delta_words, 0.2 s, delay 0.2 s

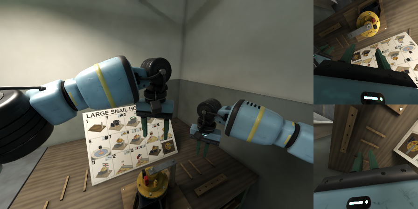R 197 368 389, 0 100 0, -89 -1 45, 18. L -5 227 325, 0 100 0, -98 0 20, 60. Base. Camera 469, 0 34 94, 100 0 0

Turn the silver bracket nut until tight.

done
